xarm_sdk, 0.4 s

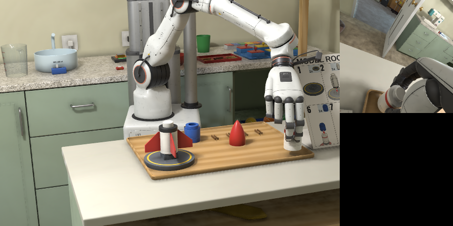R 626 438 77, 0 1 -100, 100 -9 0, 43, tips 21 33 176, 34 98 178, 8 95 177, -14 57 87, -30 57 78. Base. Camera 2207 110 602, -96 -2 -28, -1 100 -3
arm.set_servo_cartesian([626.2, 438.4, 76.9, 179.8, -0.7, 84.9])
arm.set_gripper_position(266)
arm.move_thumb(21.2, 32.9, 176.5)
arm.move_index(34.0, 98.3, 178.1)
arm.move_middle(8.4, 95.5, 177.4)
arm.move_ring(-13.8, 57.3, 87.3)
arm.move_little(-29.9, 57.5, 78.5)
base.move(0.0, 0.0, 0.0)

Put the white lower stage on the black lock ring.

arm.set_servo_cartesian([626.5, 438.5, 96.3, 179.9, -0.7, 84.9])
arm.set_gripper_position(175)
arm.move_thumb(23.6, 57.4, 170.5)
arm.move_index(32.1, 83.8, 174.3)
arm.move_middle(8.3, 83.6, 173.4)
arm.move_ring(-14.3, 58.6, 81.5)
arm.move_little(-30.1, 59.0, 74.0)
base.move(-0.1, 0.2, 0.0)
